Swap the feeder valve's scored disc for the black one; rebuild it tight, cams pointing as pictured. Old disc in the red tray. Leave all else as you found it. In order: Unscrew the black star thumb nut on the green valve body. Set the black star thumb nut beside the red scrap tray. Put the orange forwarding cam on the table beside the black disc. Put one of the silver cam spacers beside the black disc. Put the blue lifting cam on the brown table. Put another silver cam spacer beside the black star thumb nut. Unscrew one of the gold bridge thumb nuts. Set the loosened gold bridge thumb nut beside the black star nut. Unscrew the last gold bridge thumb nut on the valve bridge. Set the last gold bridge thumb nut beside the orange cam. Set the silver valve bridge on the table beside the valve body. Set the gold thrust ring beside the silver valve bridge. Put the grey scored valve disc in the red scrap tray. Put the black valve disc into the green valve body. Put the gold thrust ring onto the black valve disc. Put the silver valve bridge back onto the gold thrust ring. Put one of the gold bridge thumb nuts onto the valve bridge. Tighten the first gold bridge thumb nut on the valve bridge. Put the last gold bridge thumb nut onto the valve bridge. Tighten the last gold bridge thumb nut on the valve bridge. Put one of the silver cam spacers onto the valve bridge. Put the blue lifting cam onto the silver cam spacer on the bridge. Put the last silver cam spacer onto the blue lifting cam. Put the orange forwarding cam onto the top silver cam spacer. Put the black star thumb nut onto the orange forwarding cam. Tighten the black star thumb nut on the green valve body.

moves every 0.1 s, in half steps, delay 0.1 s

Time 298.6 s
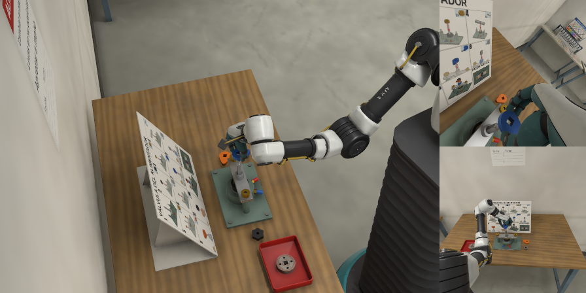C548 R501833549500600500456500590032t515524624i524571625m506571625r490543556l478542551e582818548

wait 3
R504496499
R506496499
hold
Rt504526492
hold
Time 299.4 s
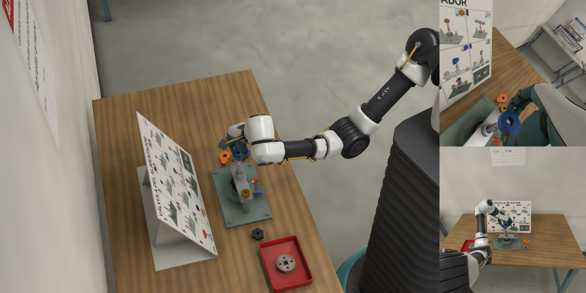C548 R501833549500600500456500590032t515524624i524571625m506571625r490543556l478542551e582818548

hold
R502510498500504500500
R502524498502506502500
R504540497502506502500
R504544497
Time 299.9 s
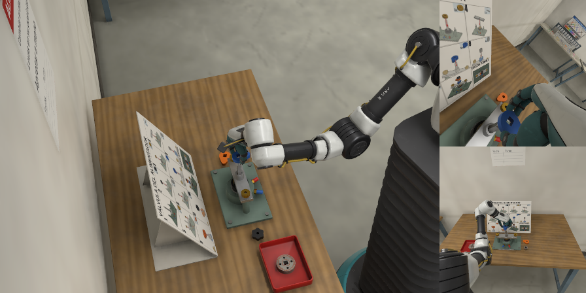C548 R501838549500600501459499591032t516524624i524571625m506571625r490543556l478542551e583819548

R504542499
R502538500500500500500
R502542500
R504546499
R504540499
